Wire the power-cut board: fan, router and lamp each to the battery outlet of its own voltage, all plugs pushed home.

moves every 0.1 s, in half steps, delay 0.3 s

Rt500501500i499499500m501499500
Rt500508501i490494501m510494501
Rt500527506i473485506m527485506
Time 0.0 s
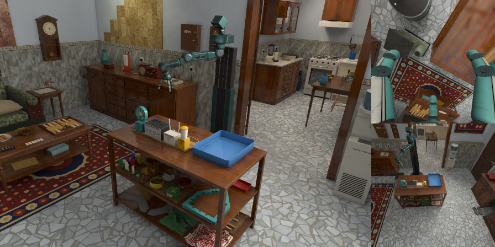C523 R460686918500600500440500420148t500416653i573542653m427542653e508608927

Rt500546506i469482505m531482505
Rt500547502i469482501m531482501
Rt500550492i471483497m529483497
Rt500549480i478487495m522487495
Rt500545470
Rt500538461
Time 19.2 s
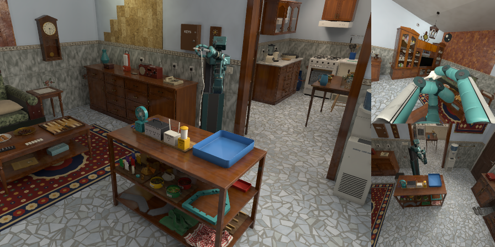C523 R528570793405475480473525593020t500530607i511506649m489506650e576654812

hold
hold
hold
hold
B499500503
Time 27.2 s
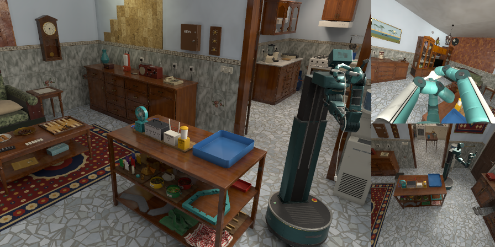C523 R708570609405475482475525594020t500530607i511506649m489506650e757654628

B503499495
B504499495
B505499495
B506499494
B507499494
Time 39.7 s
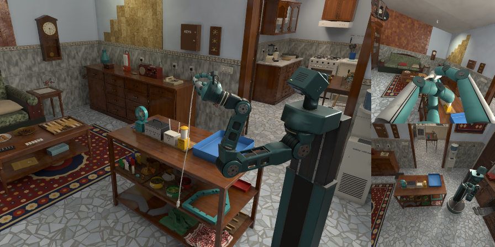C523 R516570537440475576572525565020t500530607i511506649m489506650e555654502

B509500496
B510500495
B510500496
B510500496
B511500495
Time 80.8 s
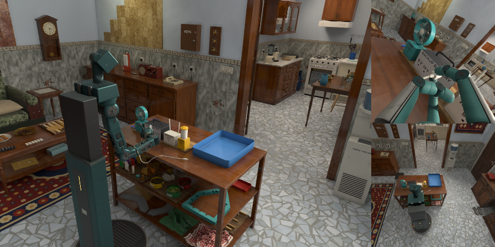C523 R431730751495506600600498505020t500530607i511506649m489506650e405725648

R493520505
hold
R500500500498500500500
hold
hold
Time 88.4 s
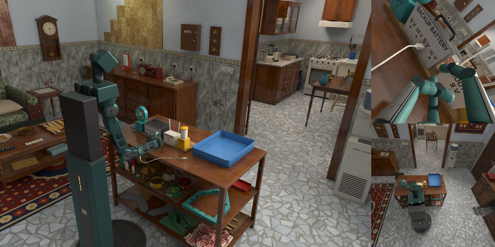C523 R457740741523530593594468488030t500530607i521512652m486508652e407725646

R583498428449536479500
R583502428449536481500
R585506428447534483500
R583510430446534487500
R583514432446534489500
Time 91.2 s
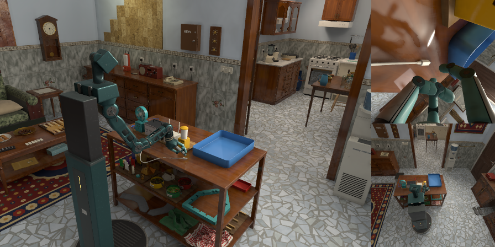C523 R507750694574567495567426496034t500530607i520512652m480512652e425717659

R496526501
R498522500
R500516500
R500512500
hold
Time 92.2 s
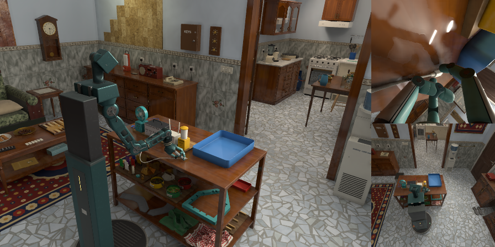C523 R505759694574567495567426496034t500530607i520512652m480512652e422718658

Ri484491498m517490496
Ri476486488m524486488
Ri476486486m524486486
R500502500500498500500i475486482m524486481
R500502500i476486482m524486481
R500502500500500500500i476486482m524486481
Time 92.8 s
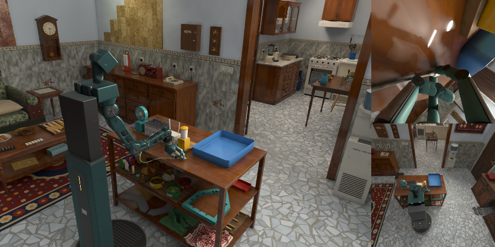C523 R505759694574567495567426496021t500530607i512507651m489506650e422718658

hold
hold
hold
R498480500
R496456503500496500500
R491430511503482494500
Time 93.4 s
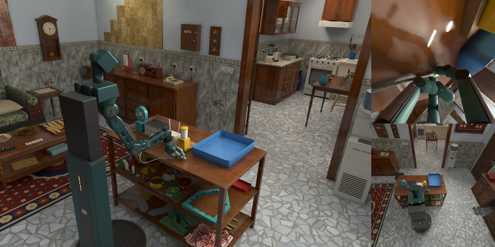C523 R505759694574567496567426496020t500530607i512507651m490506650e422718657

R482422517506464487500
R477434521506450485500
R475454526504442487500
R474478530501438492500
R476494532495438495500
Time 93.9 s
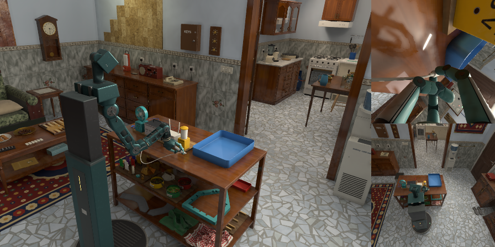C523 R502743698577561515561421508020t500530607i512507651m490506650e419720655

R480506531494438497500
R484510532492440499500
R491512534490452503500
R495512535491466509500
R504512530491482511500
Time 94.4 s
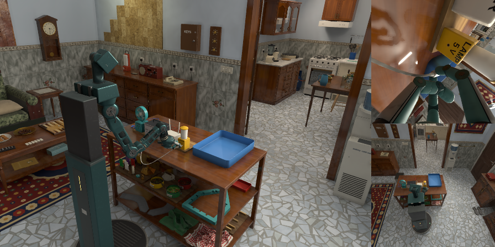C523 R496741706563559550546419537020t500530607i512507651m490506650e418721652

R511510523491492511500
R510504513495498507500
hold
hold
hold
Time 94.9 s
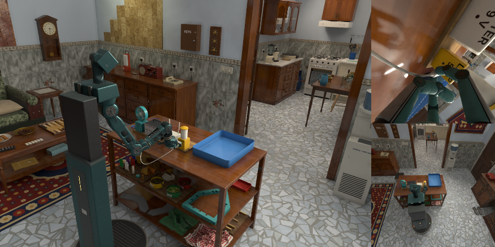C523 R496744714546568558542426553020t500530607i512507651m490506650e426717657

hold
R498504502
R499506506
R497506508
R497504508
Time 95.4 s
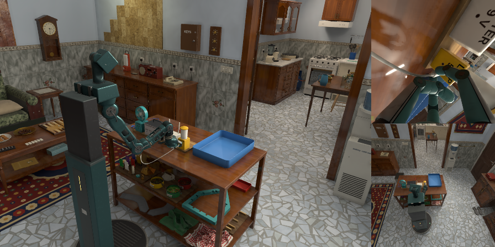C523 R496744714546568558542426553020t500530607i512507651m490506650e426717657

R497506508498500502500
R499508508
R499506508
R497506506
R497506506
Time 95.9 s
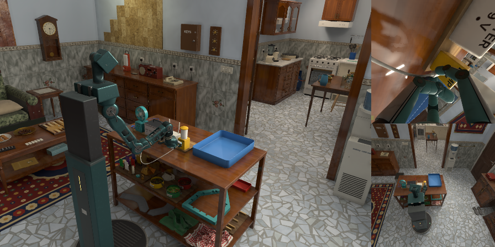C523 R496746716545569557543427553020t500530607i512507651m490506650e426716658

R497506508
R501504508
R505500509
R507500509
R507500507
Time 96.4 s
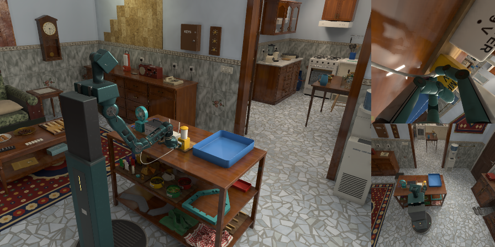C523 R495747718545569557543427553020t500530607i512507651m490506650e426716659

R507500507
R507498509
R510498511
R510500515
R512502514
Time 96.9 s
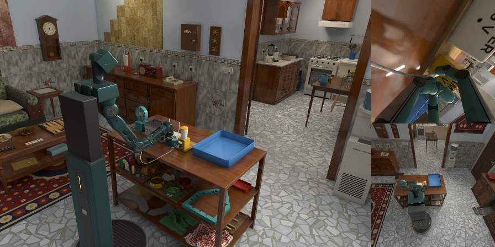C523 R496747720545569557543427554020t500530607i512507650m490506649e427715660

R512500516
R515500518
R515502520
R515502520
R515500522
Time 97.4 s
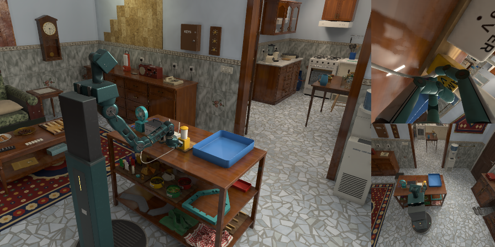C523 R498747721545569557543428554020t500530607i512507650m490506649e428714661

hold
hold
R505498505
R493498493
R493500491
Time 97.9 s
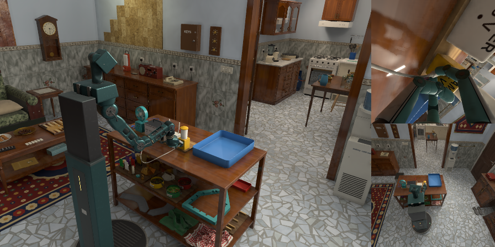C523 R498748721545569556544428554020t500530607i512507650m490506649e429714662

hold
hold
R495498495
Ri492496494m507496494
Ri512507498m488507498
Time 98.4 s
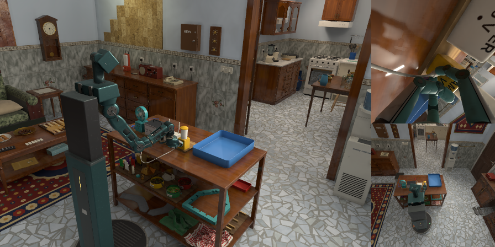C523 R497747721545568557543427553020t500530607i512507650m490506649e427715661

hold
Ri512507497m488507497
Ri509505501m490506502
Ri501501503m498501504
Ri497498505m501499505
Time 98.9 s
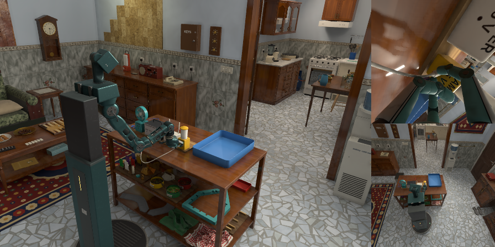C523 R497747720545568557543427553036t500530607i522513648m480512647e427715660

Rm504498504
Ri496498502
Rm502499501
hold
hold
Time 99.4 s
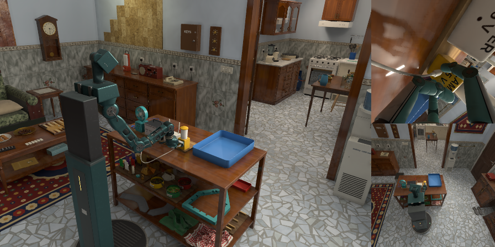C523 R497747720545569557543427553038t500530607i522513652m478513652e427715660

R491484491503500494500
R482468484506496487500
R476456485501480478500
R477450495492460471500
R478452505483446468500
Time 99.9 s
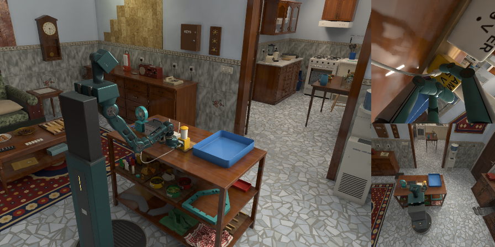C523 R495744719548565559539424552035t500530607i521512653m479512652e424717658

R482454515480440469500
R483454521478438469500
R483452525476438471500
R486450528474438471500
R489448534470440472500
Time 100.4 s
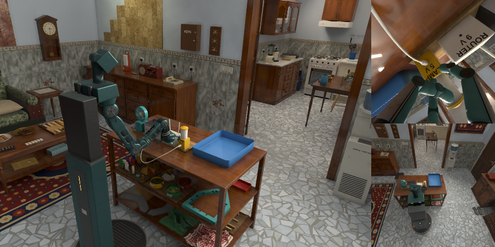C523 R489731721535563570490429569035t500530607i521512653m479512652e423718659

R491448538464442473500
R492446542460444473500
R492446544456446476500
R490444546455446480500
R491444550458444486500
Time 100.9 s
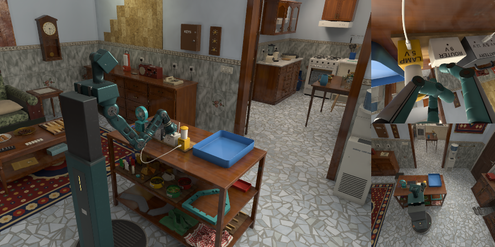C523 R486720728516575564442455567035t500530607i521512653m479512652e429710671

R491444554460442491500
R490444558461438497500
R490444560462438499500
R490446562465438495500
R489448564472436490500
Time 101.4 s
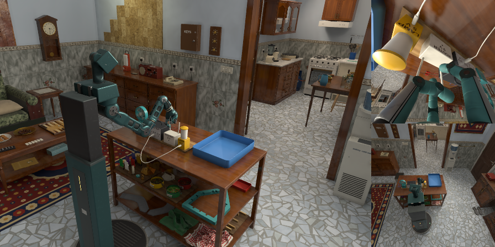C523 R483706740501593536409486539035t500530607i521512653m479512652e436690690

R491448566485434482500
R495448565499432478500
R499450563509430477500
R500452561513432478500
R501458552514442484500
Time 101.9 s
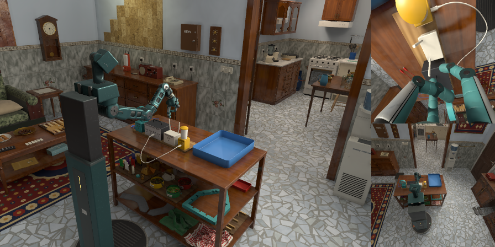C523 R481690758499599511403501477035t500530607i521512653m479512652e435671702

R500468542513456488500
R501482524507474493500
hold
hold
R500500498
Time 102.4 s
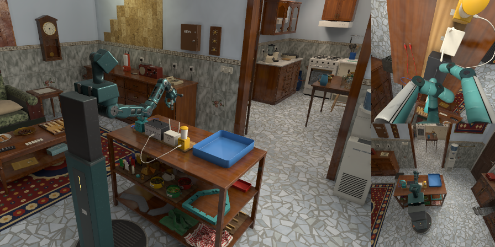C523 R481681770505598521423517438035t500530607i521512653m479512652e436667704

B500500501
B500500507
B500500517
B500500531
R496500503 B500500543
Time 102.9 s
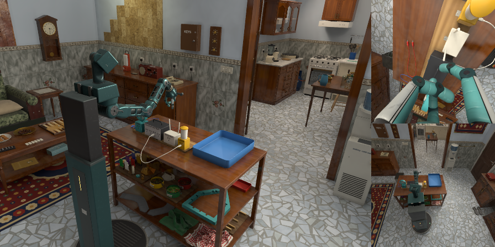C523 R479681772505598521425517436035t500530607i521512653m479512652e436667704

R494500503 B500500554
B500500562
B500500569
R498500500 B500500575
B499500579
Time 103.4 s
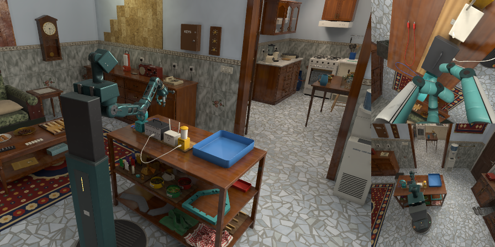C523 R450681787501598522438517424035t500530607i521512653m479512652e421667712

B499500581
B500500580
B500500577
B500500572
B499500565
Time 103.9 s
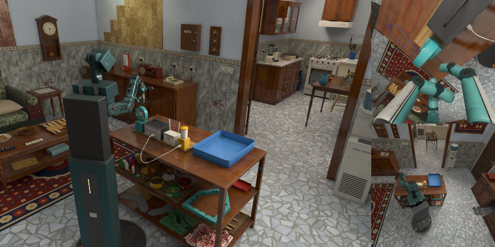C523 R398681800495598521462517409035t500530607i521512653m479512652e393667719

B499500557
B499500546
R504500499 B500500535
B500500522
hold
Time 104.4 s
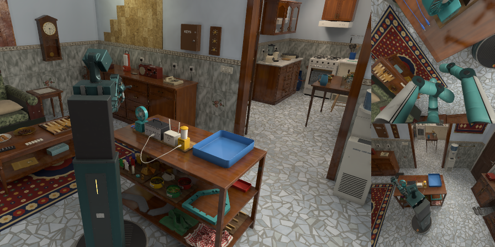C523 R362681800491598520481517403035t500530607i521512653m479512652e370667719

R504500501 B504500495
B511500480
B521500464
R505504505 B529499449
B536498436
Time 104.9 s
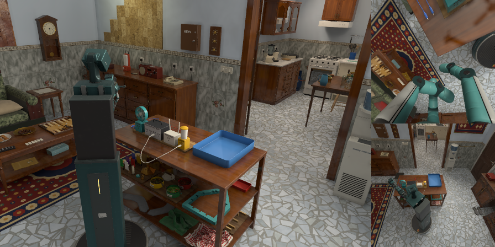C523 R358680801490598520483518403035t500530607i521512653m479512652e367667721

R507504507 B540497428
B544497423
B546496421
B545496422
B542497427
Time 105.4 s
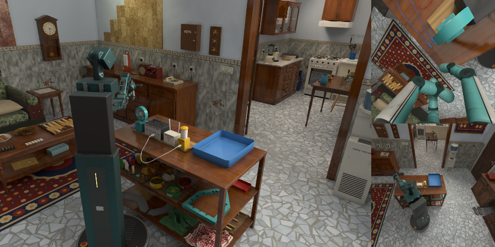C523 R404681822495598521460517410035t500530607i521512653m479512652e390667740

B538497437
B532498446
B524498459
R495498497 B515499475
R494496497
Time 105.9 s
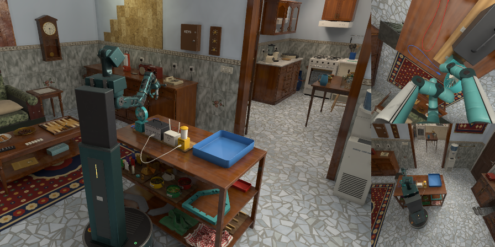C523 R449681831500598521441517421035t500530607i521512653m479512652e420667755

R490496497
hold
hold
hold
hold
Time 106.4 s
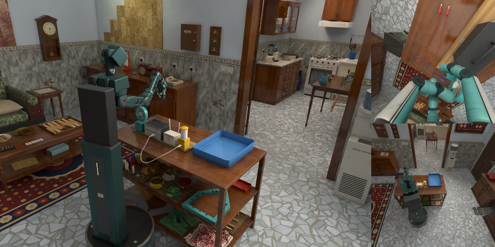C523 R456681831501598522437517424035t500530607i521512653m479512652e425667757

hold
hold
hold
Rt500497506i502501501m498501501
Rt500481526i515508504m485508504
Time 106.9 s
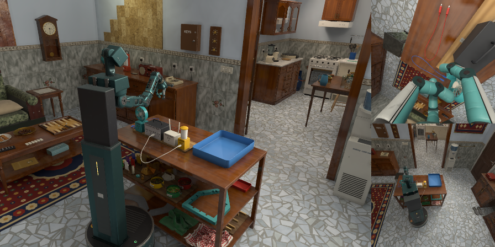C523 R456681831501598522437517424035t500530607i521512653m479512652e425667757

Rt500435550i534519505m466519505
Rt500402541i545526500m455526500
Rt500411521i540523496m460523496
Rt500441497
Rt500474494
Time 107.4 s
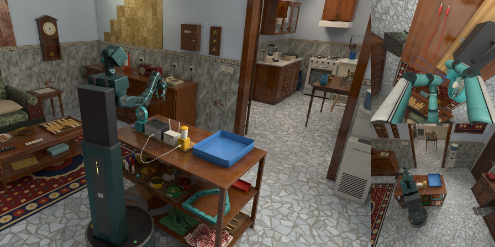C523 R456681831501598522437517424075t500476655i549528658m451528658e425667757

hold
hold
hold
R502524502t500505500i498499499m502499499
R507552505498498498500t500513500i493496500m507496500
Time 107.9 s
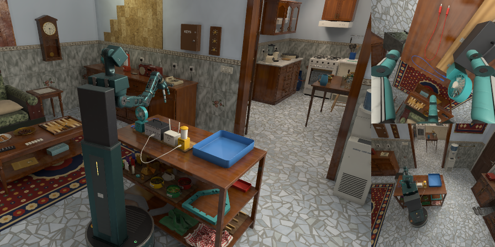C523 R456681831501598522437517424148t500416652i573542653m427542653e425667757

R511584509495496497500t500513500i490494500m510494500
R514602512495494495500t500510500i490494500m510494500
R514616512497494494500t500506500i491495500m510494500
R514618510497494494500t500505500i491495500m510494500
R514616510497496494500t500504500i491495500m510494500
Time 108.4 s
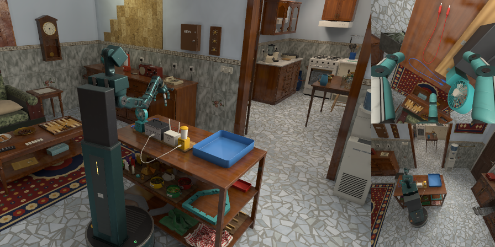C523 R458696833502598519440517422128t500429653i563536653m437536653e424674755

R514610510497496494500t500505500i491495500m510494500
R509590509497496494500t500506500i491495500m510494500
R507568507t500508500i490495500m510494500
R505534505500498498500t500508500i490494500m510494500
R502510502t500508500i490494499m510494496
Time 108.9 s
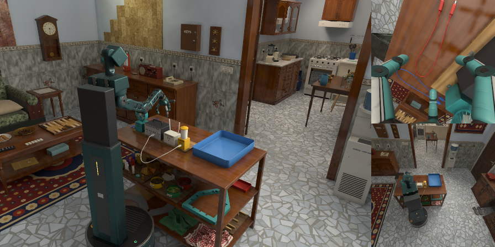C523 R462727836507599516444517419099t500438653i549528653m453527653e423681752

Rt500508500i490494494m510494491
Rt500508500i489494489m510494487
Rt500510498i489494485m510494487
R500502500t500512493i490494489m509495492
R500512500t500512489i491495493m509495496e500514498
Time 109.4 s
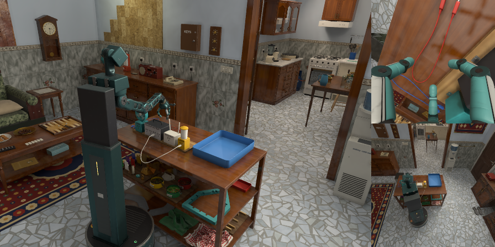C523 R462730836507599516445517418069t500449653i534520648m467519645e423680752

R500526498t500511487i491495498m508495499e500530498
R500542498t500512490i495497499m505497499e500542498
R500552500t500510494i496497500m504497500e500544498
R500554502t500508498i497498500e500544500
R500546502t500505499e500546500
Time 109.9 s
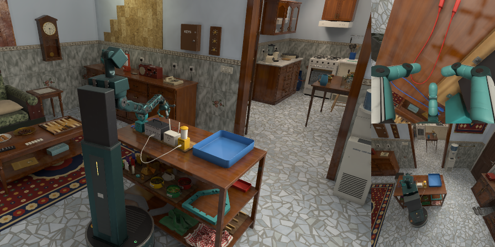C523 R462735836507599516445517418037t500467639i521512636m480512637e423685752

R500544500t500504500e500548500
R500546500e500548498
R500540500t500505498i495497497m505497497e500546500
R500522500t500502500i499500500m501500500e500536500
R500506500t500503499i496498498m504498498
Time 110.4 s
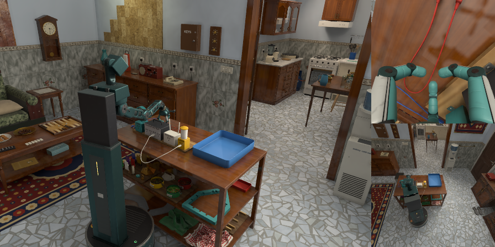C523 R462748836507599516445517418026t500477637i518510636m482510637e423697752

Rt500501501i502501501m498501501
Ri502501501
hold
hold
R498512498
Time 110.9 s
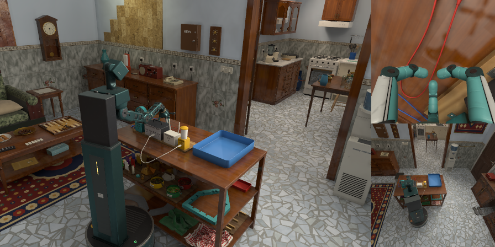C523 R462751836507599516445517418021t500480636i516509636m484509636e423702752

R497522496
R497528494
R497526494
R497524496
R500522498
